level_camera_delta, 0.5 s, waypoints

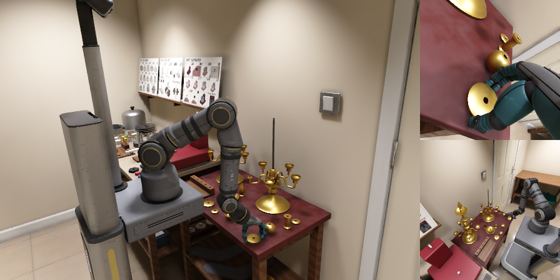R 128 692 911, 0 100 0, 95 0 33, 52, tips 13 7 104, 20 71 105, 5 72 105. Base. Camera 704, -2 31 95, 100 6 0

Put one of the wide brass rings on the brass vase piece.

R500473501500500500484t501513499i499493500m500495499 B500500500
